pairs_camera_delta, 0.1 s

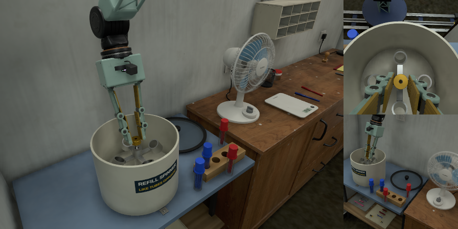R -118 62 745, 17 95 24, -86 26 -43, 31. Camera 658, 0 -85 -52

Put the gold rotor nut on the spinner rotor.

position x=+0 y=+5 z=+1 grip=-31
